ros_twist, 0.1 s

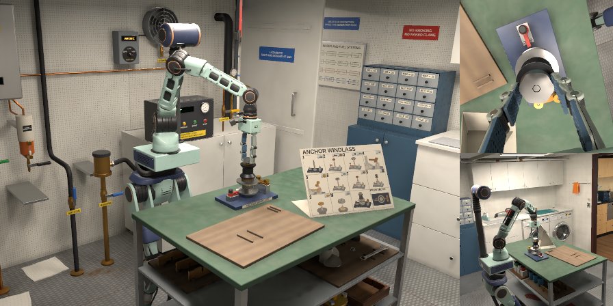R 478 148 1066, 0 -1 -100, -99 11 0, 52. Base. Camera 1873 -1194 1640, -72 64 -28, 66 75 3

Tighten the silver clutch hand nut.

twist: {linear: {x: 0.000, y: 0.000, z: 0.000}, angular: {x: -0.06, y: 0.00, z: -0.12}}
gripper: {position: 0.042}
cmd_vel: {linear: {x: 0.000, y: 0.000}, angular: {z: 0.00}}
